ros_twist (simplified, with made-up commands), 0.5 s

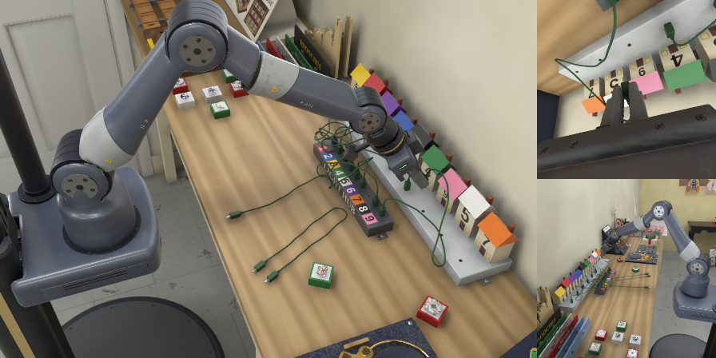R 701 -188 995, 57 -19 -80, 24 97 -6, 11. Base. Camera 117 -913 1848, 24 68 -70, 94 -33 0

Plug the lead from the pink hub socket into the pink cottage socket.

twist: {linear: {x: 0.035, y: 0.013, z: -0.045}, angular: {x: 0.03, y: -0.24, z: -0.04}}
gripper: {position: 0.000}
cmd_vel: {linear: {x: 0.000, y: 0.000}, angular: {z: 0.000}}
